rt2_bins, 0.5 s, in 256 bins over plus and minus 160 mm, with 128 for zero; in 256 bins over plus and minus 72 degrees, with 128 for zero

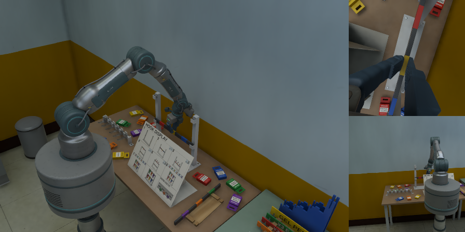R 593 -198 176, 9 23 -97, 94 -34 1, 9. Base. Camera -685 -928 1240, 73 41 -55, 50 -87 1

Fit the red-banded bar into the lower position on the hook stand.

0 128 128 124 128 128 128 255 128 128 128
